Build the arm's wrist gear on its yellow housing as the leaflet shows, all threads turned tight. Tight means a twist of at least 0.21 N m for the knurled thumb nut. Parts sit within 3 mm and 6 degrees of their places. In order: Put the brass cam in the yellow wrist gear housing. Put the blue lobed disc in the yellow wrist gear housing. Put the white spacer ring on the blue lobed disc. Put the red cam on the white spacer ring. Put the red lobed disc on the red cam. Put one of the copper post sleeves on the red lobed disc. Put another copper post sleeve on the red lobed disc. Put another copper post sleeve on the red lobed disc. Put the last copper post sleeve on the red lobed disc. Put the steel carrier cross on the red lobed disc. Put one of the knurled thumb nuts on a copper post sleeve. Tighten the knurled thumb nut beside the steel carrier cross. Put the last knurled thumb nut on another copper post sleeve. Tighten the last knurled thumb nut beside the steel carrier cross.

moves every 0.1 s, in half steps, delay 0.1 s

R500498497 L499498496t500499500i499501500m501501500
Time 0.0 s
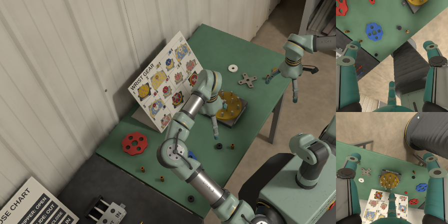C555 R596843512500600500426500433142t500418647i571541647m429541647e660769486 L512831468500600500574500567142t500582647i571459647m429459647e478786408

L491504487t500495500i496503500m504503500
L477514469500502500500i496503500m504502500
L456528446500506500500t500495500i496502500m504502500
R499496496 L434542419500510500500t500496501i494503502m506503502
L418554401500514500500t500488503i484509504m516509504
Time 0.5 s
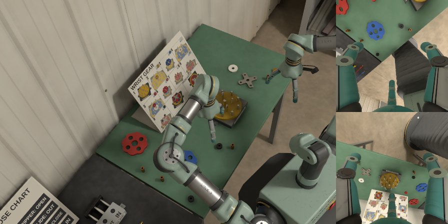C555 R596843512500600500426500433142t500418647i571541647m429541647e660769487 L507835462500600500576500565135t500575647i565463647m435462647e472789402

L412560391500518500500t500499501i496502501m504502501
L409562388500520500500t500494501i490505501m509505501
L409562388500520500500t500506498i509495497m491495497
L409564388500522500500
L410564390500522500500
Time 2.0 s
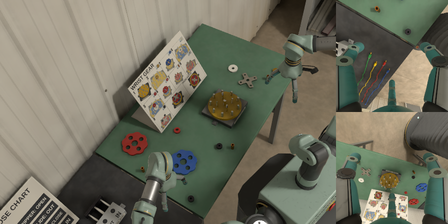C555 R595843512500600500426500433142t500418647i571541647m429541647e660769487 L465868412500600500592500540135t500575647i565463647m435462647e452812343

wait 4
L503496497
hold
hold
hold
B501499500
B504493497
B510483493
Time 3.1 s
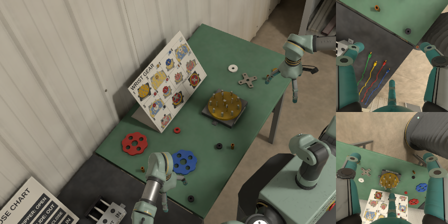C555 R595842512500600500426500433142t500418647i571541647m429541647e661769488 L465868412500600500592500540135t500575647i565463647m435462647e452812344

L504496504 B517472489
B523462485
B528454482
B532448480
B533445479
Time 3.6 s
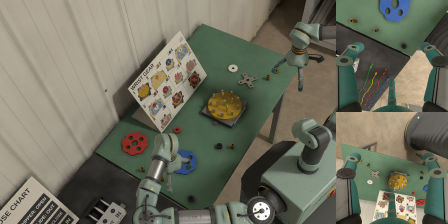C555 R608843532500600500422500437142t500418647i571541647m429541647e674770507 L474867439500600500594500535135t500575647i565463647m435462647e457811376

B533444478
B531447479
B528452481
B524459484
B519469487
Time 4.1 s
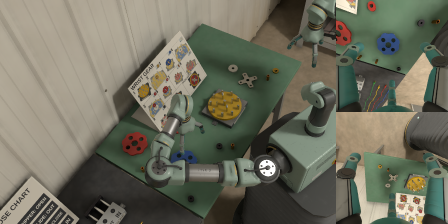C555 R630843561500600499418499443142t500418647i571541647m429541647e693769529 L489867478500600500596500528135t500575647i565463647m435462647e467811413

B513480492
B506491496
hold
hold
hold
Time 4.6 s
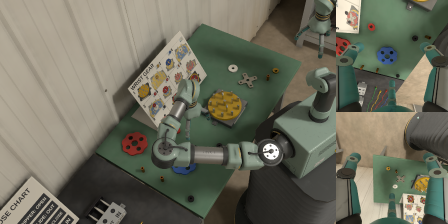C555 R636842567500600500417500445142t500418647i571541647m429541647e696769533 L492867488500600500597500526135t500575647i565463647m435462647e469812421

hold
hold
hold
hold
hold
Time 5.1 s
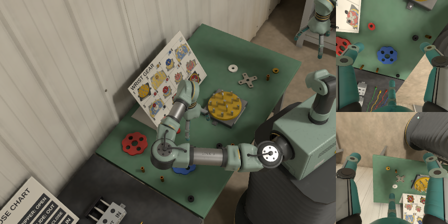C555 R636843568500600500417500445142t500418647i571541647m429541647e696769533 L493867488500600500597500526135t500575647i565463647m435462647e469812422

hold
hold
hold
hold
R501502499 L501502499
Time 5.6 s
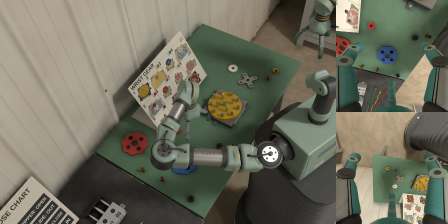C555 R636843568500600500417500445142t500418647i571541647m429541647e696769533 L492867488500600500597500526135t500575647i565463647m435462647e469812422

R503512497e496514504 L501512499e500516503
R502530496e496532504 L502530496e500532503
R502550496e497550506 L502550496e500550503
R500564497e495560507 L500564497e500562503
R501564499e495562507 L501564499e500564503
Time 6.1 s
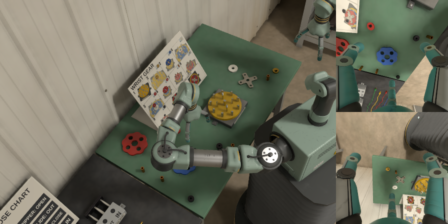C555 R636848567500600500417500445142t500418647i571541647m429541647e696775534 L493873488500600500597500526135t500575647i565463647m435462647e469818421

R501560499e496560504 L501560499e500560503
R501556499e497558503 L501556499e500558503
R502552496e496556501 L501550499e500556503
R502540496e496552498 L501540499e501552504
R500524497 L501524499
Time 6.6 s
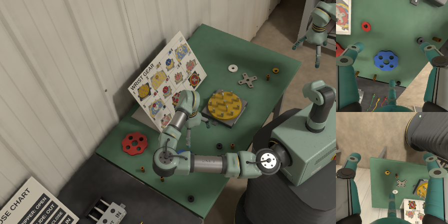C555 R636860568500600500417500445142t500418647i571541647m429541647e696787534 L492885488500600500597500526135t500575647i565463647m435462647e469829422

hold
hold
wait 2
R503500497
R504500499
R510498499
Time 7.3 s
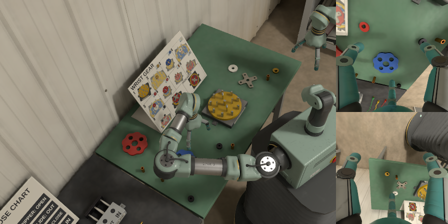C555 R636862568500600500417500445142t500418647i571541647m429541647e696789533 L493887488500600500597500526135t500575647i565463647m435462647e469831422

R516498499500502503500
R524496500501502504500
R531498499500502506500
R537498499500502506500
R541500498501504507500e536520480
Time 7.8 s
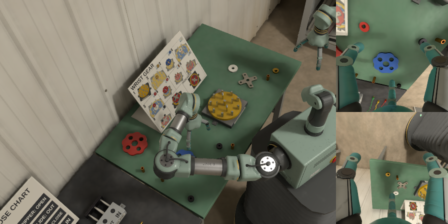C555 R639862568498600500416498446142t500418647i571541647m429541647e701792531 L493887488500600500597500526135t500575647i565463647m435462647e469831422

R544502498500502508500e542524478
R547506495501502510500e548530475
R550510492499500511500
R549514491498500513500
R547520489497498514500
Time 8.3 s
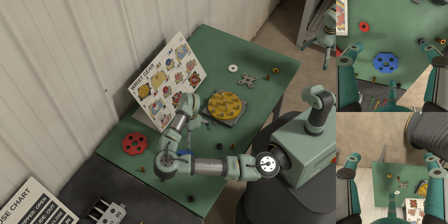C555 R648864568491600500416492447142t500418647i571541647m429541647e712798526 L493887488500600500597500526135t500575647i565463647m435462647e469831422

R542526486495496515500
R535532485495494518500e553572484
R528536483495490518500e550580490
R519540482496486520500e545590496
R508544482495482521500e538592503
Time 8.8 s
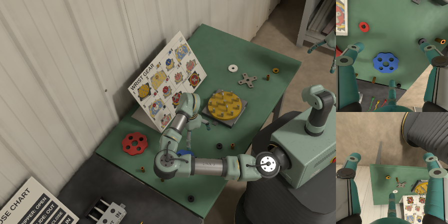C555 R655869565479598496419481444142t500418647i571541647m429541647e723813523 L493887488500600500597500526135t500575647i565463647m435462647e469832422

R494546481495478521500e531596513
R482548481495474521500e520598522
R470546479496470520500e510600532
R457544480498466518500e501598540
R447540481499462517500e491596549
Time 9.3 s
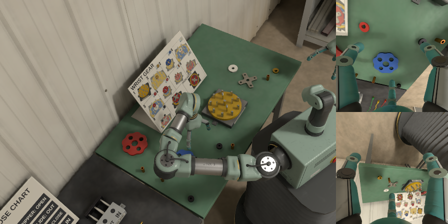C555 R653879562467594488433468433142t500418647i571541647m429541647e727831526 L493887488500600500597500526135t500575647i565463647m435462647e469832422

R439534480502458517500e479588557
R432528481504456516500e469576564
R427522480506452513500
R425516479507450510500
R423510478510448508500e443542574 Le501500504
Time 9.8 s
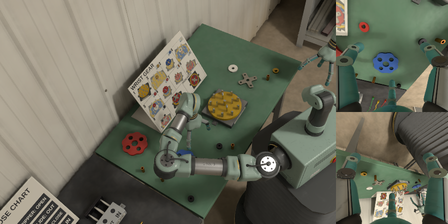C555 R640885558462590479459463417142t500418647i571541647m429541647e722846537 L493887488500600500597500526135t500575647i565463647m435462647e469832422

R425504479513448505500e437526574 Le500502503
R426496481515448502500e433510575
R429492481518448499500e429496570 Le500502503
R436488483519450497500e428484566 Le500502503
R444486483520452495500e429472559 Le500502503
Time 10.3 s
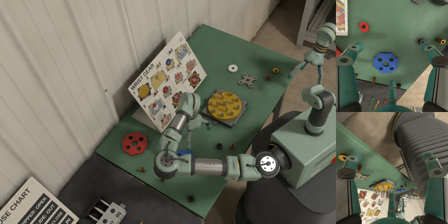C555 R626886554468591474491470405142t500418647i571541647m429541647e709848550 L493887488500600500597500526135t500575647i565463647m435462647e469832422

R451482485520454492500e430462553 L500498497
R458480487522456491500e434456546
R465480491522458488500e433452542
R471480494523462487500e439444534
R478478496523466487500e444444527
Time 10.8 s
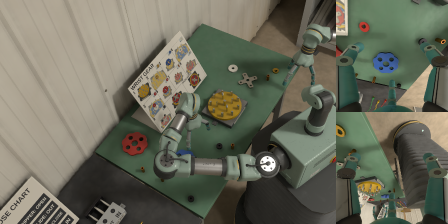C555 R617883552481596479520483403142t500418647i571541647m429541647e696840559 L492887488500600500597500526135t500575647i565463647m435462647e469832422

R482478498523470487500e448442520
R486478499520472487500e453444516
R490478501519476485500e457446512
R494480503518478487500e461450508
R497482503516482488500e469454504
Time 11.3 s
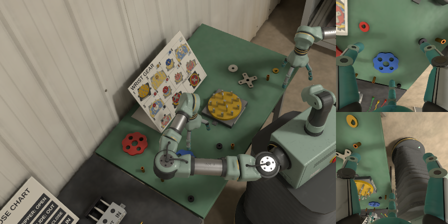C555 R614880553492599491537494407142t500418647i571541647m429541647e688829562 L492887488500600500597500526135t500575647i565463647m435462647e469832422

R499484501513486491500e474460502
R500484500512488492500
R500488500509492492500
R501490501506494495500
hold
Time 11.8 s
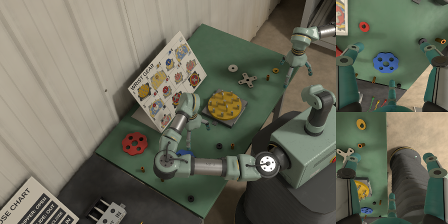C555 R614877554499600499546499411142t500418647i571541647m429541647e684823562 L492887488500600500597500526135t500575647i565463647m435462647e469832422

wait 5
R502496496
hold
hold
hold
R500500503t500503500i497498500m503498500
R499506511500502500500t500512500i490494500m510494500
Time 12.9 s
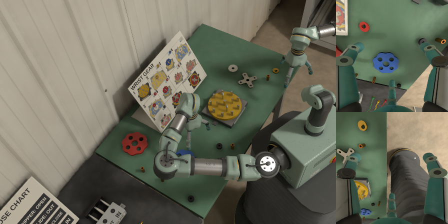C555 R614877554500600500546500411142t500419647i570540647m430540647e684823562 L492887488500600500597500526135t500575647i565463647m435462647e469832422

R496512522500504500500i490494500m510494500
R494518532500506500500t500510499i491495499m509495499
R493520536501508501500t500506500i491495500m509495500
R492522539503510500500t500505500i490495500m510495500
R492524539503512500500t500505500i490494500m510494500
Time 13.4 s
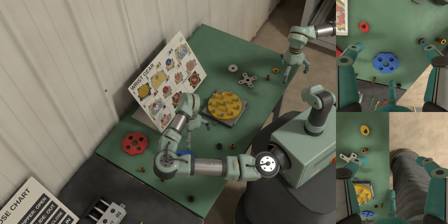C555 R613880560500600500543500410111t500434647i554531647m446531647e683825563 L492887488500600500597500526135t500575647i565463647m435462647e469832422

R492524539501512499500t500507500i490494500m510494500
R491524541500512500500t500508500i490494500m510494500
R491522541500512500500t500508500i490494500m510494500
R492522542501514501500t500508500i490494500m510494500
R494522541501514501500t500509500i490494500m510494500
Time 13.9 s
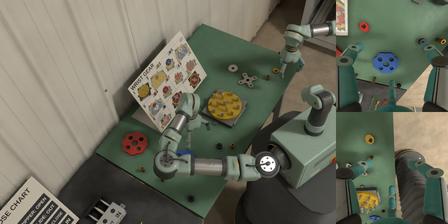C555 R611885568500600500535500406080t500446647i539522647m461522647e681827564 L492887488500600500597500526135t500575647i565463647m435462647e469832422

R492524539500516500500t500509500i489494500m511494500
R492524539500516500500t500511500i491495500m509495500
R492524539500516500500t500512500i495497500m505497500
R492524539503516500500t500512500i497498500m503498500
R492524539503514500500t500502499i496498499m504498499
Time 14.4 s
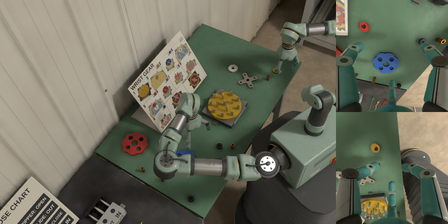C555 R609890576500600500525500403052t500463647i528516647m472516647e679830566 L492887488500600500597500526135t500575647i565463647m435462647e469832421

R492524539501514501500t500509497i486492495m514492495e480506508
R492524539500514500500t500502499i498499499m502499499e480506508
R492524539500514500500t500511498i491495496m509495496
R492524539500514500500t500501501i507504502m493504502
R492524539501512501500
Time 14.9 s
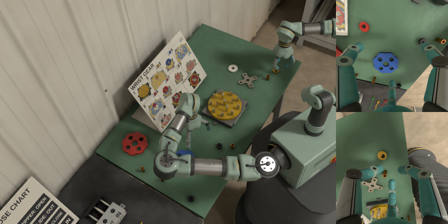C555 R607895584500600500515500401033t500472645i519511644m481511644e675832567 L492887488500600500597500526135t500575647i565463647m435462647e469832421

R492526539501512501500t500497502
R494526538503510500500
R494526535501510499500
R496526531500508500500
R496522522500506500500
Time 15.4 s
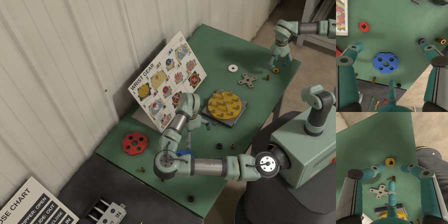C555 R605901592500600500508500400046t500469647i526515646m474515646e672835569 L492887488500600500597500526135t500575647i565463647m435462647e469832421

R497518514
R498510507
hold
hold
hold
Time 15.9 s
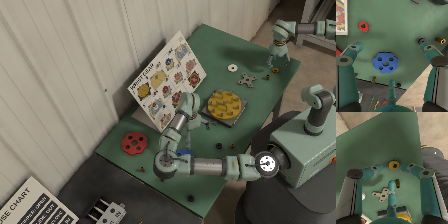C555 R605904594500600500507500400046t500469647i526515646m474515646e671836569 L492887488500600500597500526135t500575647i565463647m435462647e469832421

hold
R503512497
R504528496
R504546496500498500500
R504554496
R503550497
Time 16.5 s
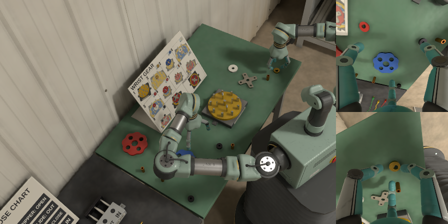C555 R605910594500600500508500400046t500469647i526515646m474515646e671839570 L492887488500600500597500526135t500575647i565463647m435462647e469832421

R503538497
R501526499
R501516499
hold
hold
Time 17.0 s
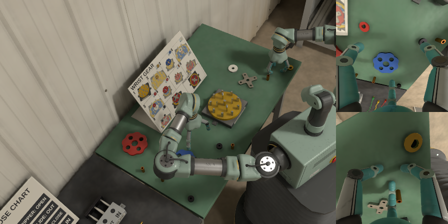C555 R605915594500600500508500400046t500469647i526515646m474515646e671843570 L492887488500600500597500526135t500575647i565463647m435462647e469832421

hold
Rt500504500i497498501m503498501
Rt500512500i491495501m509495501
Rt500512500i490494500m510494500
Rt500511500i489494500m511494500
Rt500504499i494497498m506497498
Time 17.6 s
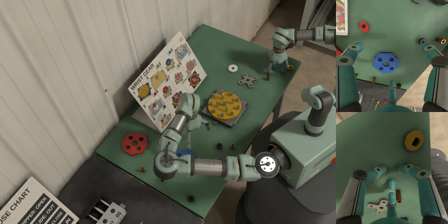C555 R605915594500600500508500400026t500480647i519511647m481511647e670843570 L492887488500600500597500526135t500575647i565463647m435462647e469832421

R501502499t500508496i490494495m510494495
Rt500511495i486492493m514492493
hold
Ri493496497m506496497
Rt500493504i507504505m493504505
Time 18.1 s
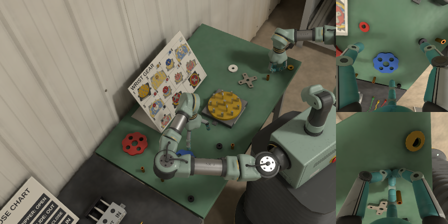C555 R605916594500600500508500400000t500491643i506503642m494503642e670843570 L492887488500600500597500526135t500575647i565463647m435462647e469832421

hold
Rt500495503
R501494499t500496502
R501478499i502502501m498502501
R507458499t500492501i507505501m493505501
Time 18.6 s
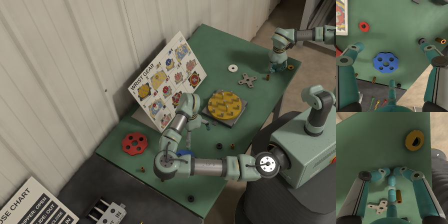C555 R605915594500600500508500400013t500485646i512507646m488507646e670842570 L492887488500600500597500526135t500575647i565463647m435462647e469832421

R527442503500496500500t500485500i513508500m487508500
R554436505500490500500t500486500i513507500m487507500
R586440511500484500500
R603454515500482500500
R594476514500484500500
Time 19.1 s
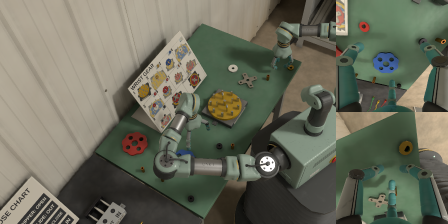C555 R614905595500600500513500401044t500469647i526515647m474515647e680837567 L492887488500600500597500526135t500575647i565463647m435462647e469832421

R569492510
R539500505500494500500
hold
hold
R501498499
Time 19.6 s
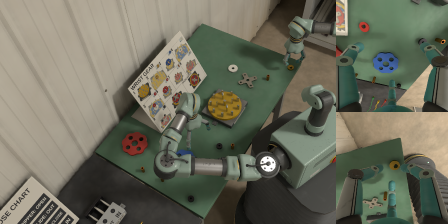C555 R624904597500600500519500402046t500469647i527515647m473515647e687837564 L493887488500600500597500526135t500575647i565463647m435462647e469832421

hold
hold
R502512496
R503528494
R503546494
R504554496
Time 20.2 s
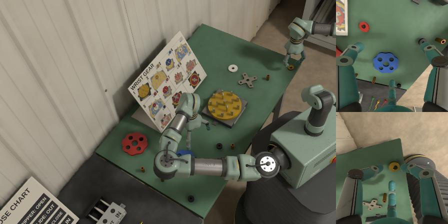C555 R625908597500600500519500402046t500469647i527515647m473515647e687839564 L492887488500600500597500526135t500575647i565463647m435462647e469832421

R504548496
R503538497
R500524497
R500514497
hold
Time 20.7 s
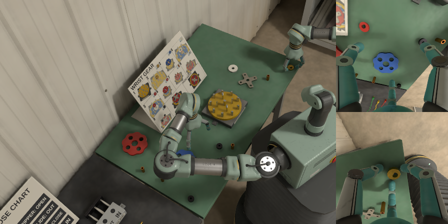C555 R625915597500600500519500402046t500469647i527515647m473515647e687843564 L493887488500600500597500526135t500575647i565463647m435462647e469832421

R501502499
R501502499t500505500i496498500m504498500
Rt500513500i489494500m511494500
Rt500513500
Ri489494500m510494500
R501504499i498499499m502499499
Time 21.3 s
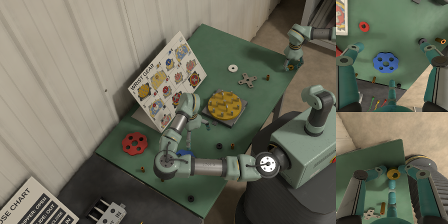C555 R625915597500600500519500402029t500481647i521511648m479511648e687843564 L492887488500600500597500526135t500575647i565463647m435462647e469832422

Rt500504498i493497497m507497497
Rt500507496i489495494m511495494
Rt500508496i487494494m513493494
hold
Rm512494495
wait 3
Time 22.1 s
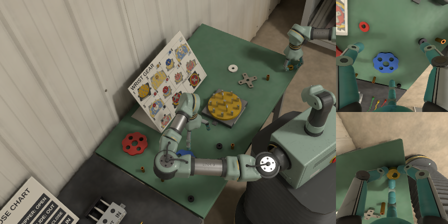C555 R625915597500600500519500402027t500482646i520511647m480511647e686843564 L492887488500600500597500526135t500575647i565463647m435462647e469832422

hold
R501490499
R500476497
R482454486500504500500
R459436473500510500500
R426430451500516500500
R400434434500522500500
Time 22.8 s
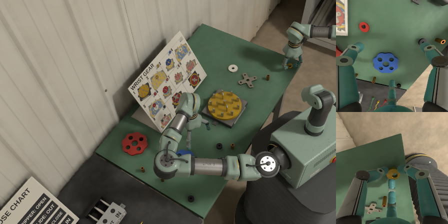C555 R620908594500600500515500401027t500482646i520511647m480511647e684839565 L493887488500600500597500526135t500575647i565463647m435462647e469832421

R380444425500528500500e414466527
R372452419500532500500e397472529
R369458416500534500500
R367462413500536500500
R367468413500538500500
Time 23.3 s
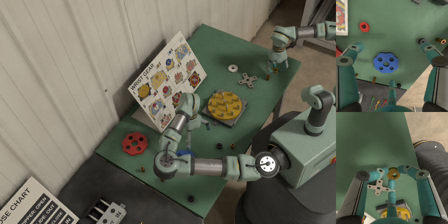C555 R596899578500600501494501400027t500482646i520511647m480511647e666834570 L492887488500600500597500526135t500575647i565463647m435462647e469832422

R367470413499540501500i487496495m513495495
R367472413499542501500
R365472414499542501500
R365474414500540500500
R367474413500538500500
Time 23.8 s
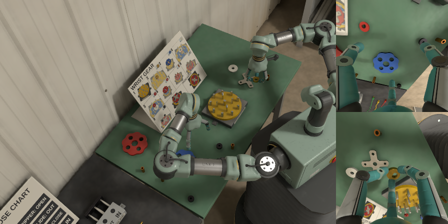C555 R569893562500600500467500405027t500482646i520512647m480511647e639832571 L492887488500600500597500526135t500575647i565463647m435462647e469832421

R365476412500536500500
R367478413499534501500
R372482416500530503500
R382486424500524503500
R405492438501518501500i488494495m514496495
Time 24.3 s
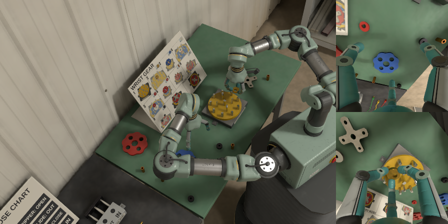C555 R543890545500600500448500415027t500482646i520512647m480511647e612832563 L492887488500600500597500526135t500575647i565463647m435462647e469832421

R430498453500512500500
R460500471
R481500485500504503500
R495498494500502503500
R501498499
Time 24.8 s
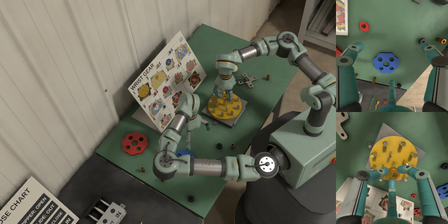C555 R534890539500600500443500418027t500482646i520511647m480512647e602832558 L492887488500600500597500526135t500575647i565463647m435462647e469832422

hold
hold
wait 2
Ri487496495m513494494
R506496500
hold
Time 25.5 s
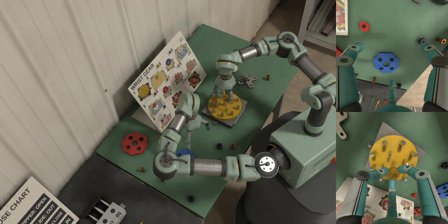C555 R534890539500600500443500418027t500482646i520511647m480512647e602832558 L492887488500600500597500526135t500575647i565463647m435462647e469832422

hold
hold
R506512500499500501500
R507528502497502503500
R507534502
R504528502
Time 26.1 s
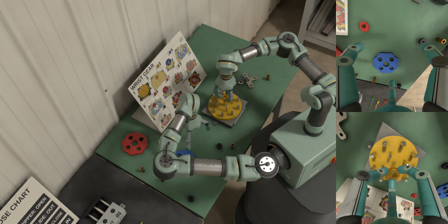C555 R535892539499600499442499418027t500482646i520511647m480511647e603835559 L492887488500600500597500526135t500575647i565463647m435462647e469832422

R503518500
R501510499
R503506497
hold
hold
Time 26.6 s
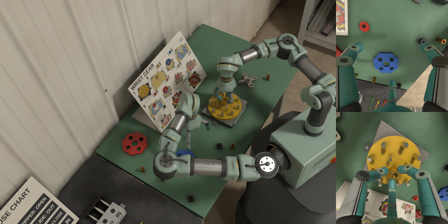C555 R535896539499600499442498419027t500482646i520511647m480511647e603837560 L492887488500600500597500526135t500575647i565463647m435462647e469832421

hold
hold
R503508500
R503520500
R503534500
R503540500
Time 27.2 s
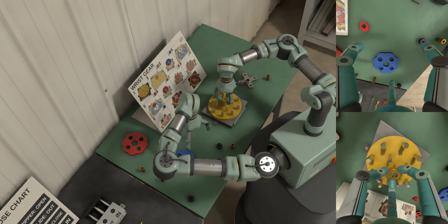C555 R535898539499600499442498419027t500482646i520511647m480511647e603839560 L492887488500600500597500526135t500575647i565463647m435462647e469832421

R504536499
R504528499
R504518499
Rt500504498i490497496m511496496
R503504500t500501500i497499499m504499499
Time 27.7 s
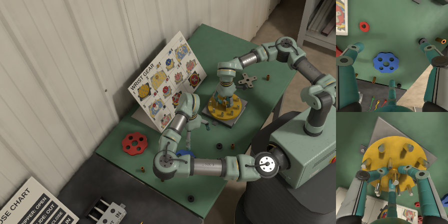C555 R535905539499600499442498419027t500482646i520512647m480511647e603843560 L492887488500600500597500526135t500575647i565463647m435462647e469832422

Rt500499500i501500500m499500500
Rt500498500i502501500m498501500
Rt500497500i502501500m497502500
Rt500496500i503502500m497502500
Rt500492500i504503500m495503500
